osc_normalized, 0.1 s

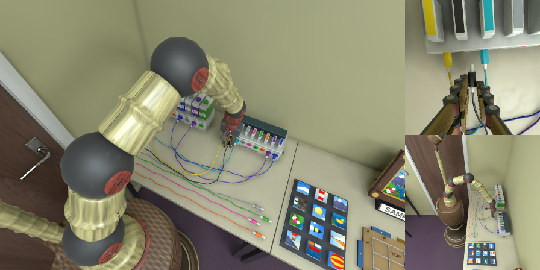R 627 -143 892, 9 -1 -100, -4 -100 1, 13. Base. Camera 60 -253 1708, 54 25 -80, 44 -90 2

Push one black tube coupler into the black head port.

[0.026, 0.008, -0.031, 0.000, 0.000, 0.000, 1.00, 0.000, 0.000, 0.000]
